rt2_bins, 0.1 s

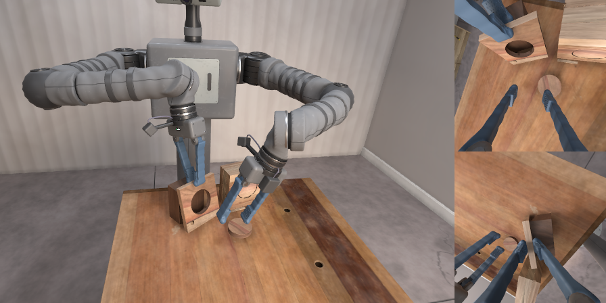R 504 -6 124, 19 16 -97, -75 -61 -25, 13. L 597 87 76, -6 -39 -92, -33 88 -35, 58. Camera 1138 -24 533, -88 13 -46, 13 99 5

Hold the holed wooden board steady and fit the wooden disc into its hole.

0 128 128 128 128 128 128 254 125 130 127 133 137 137 119
